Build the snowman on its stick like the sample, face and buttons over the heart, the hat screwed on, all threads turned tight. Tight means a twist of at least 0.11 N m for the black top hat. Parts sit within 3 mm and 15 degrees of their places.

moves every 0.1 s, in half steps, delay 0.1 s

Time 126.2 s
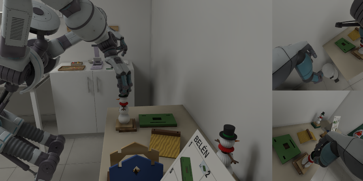C519 R482581482501600500545500411021t521537653i534578654m509578654e412466428 L468549557501600500400501499041t522484647i522399648m509446593e418512669

R501504501501546501500
R501504499500542500500
R501502499499532501500
R500504500500518503500t500516496m500492497
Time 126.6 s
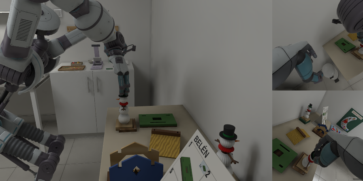C519 R482581482501600499512499401021t521537653i534578654m509578654e421469432 L468549557501600500400501499041t522484647i522399648m509446593e418512669

hold
hold
R500500500500500500500
hold
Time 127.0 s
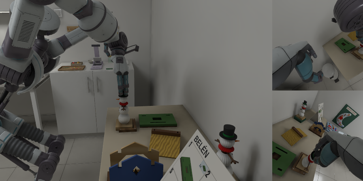C519 R482581482500600499506499400021t521537653i534578654m509578654e422470432 L468549557501600500400501499041t522484647i522399648m509446593e418512669

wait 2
Rm499493497
Rt501508498i499496499m500496499
R500504497500498500500t500499500i500501500m501500500e504512487
Rm500501500e509520480
Ri500501500e512522478
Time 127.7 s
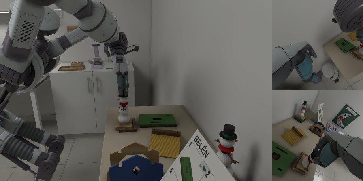C519 R482581482500600499507499400024t521535653i534579654m510579654e422472430 L468549557501600500400501499041t522484647i522399648m509446593e418512669

R501502501500498500500t500500499i500501500m500501500e512520480
R500502500500492500500t500499500i500502500m500502500e510528473
R499502501500466500500t500495500i500505500m500507500e504550441
R499500499500434500500t500494500i500505500m500507500
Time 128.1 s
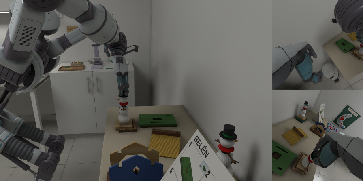C519 R482582482500600499516499401028t521533653i534582654m509582654e424478423 L468549557501600500400501499041t522484647i522399648m508446593e418512669

R500500497501408501500t501496500i500504500m500504500e460548402
R499500499501394501500t501499500
R497500500503388500500
R497500500501386499500
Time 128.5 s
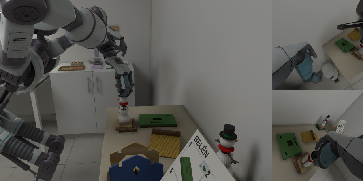C519 R482582482499600499576500435036t521529653i534586654m509586654e414489403 L468549557501600500400501499041t522484647i522399648m509446593e418512669

R499500499501392499500
R500500497501400499500
R501500499503408500500e439616409
R503500500504412499500
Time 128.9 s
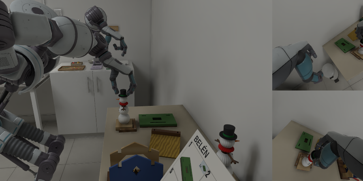C519 R482582482499600498600501500036t521529653i534586654m509586654e400508383 L468549557501600500400501499041t522484647i522399648m508446593e418512669

R503500500503416500500
R501500499503420500500
R500498500503422500500
R501498501504424501500
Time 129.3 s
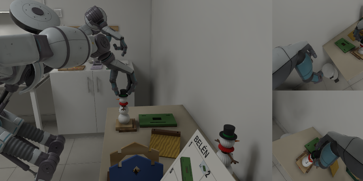C519 R482582482500600498588501548036t521529653i534586654m509586654e394520376 L468549557501600500400501499041t522484647i522399648m508446593e418512669

R503498500503424503500
R503500500501424501500
R503500500501424501500
R503500500501422501500
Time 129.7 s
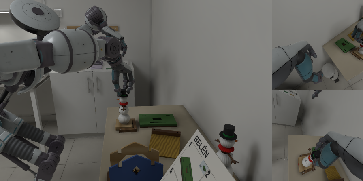C519 R482582482501600499546501589036t521529653i534586654m509586654e396525375 L468549557501600500400501499041t522484647i522399648m509446593e418512669

R503498500501418501500
R503498503501414501500
R503498503500406503500
R503500503500396503500
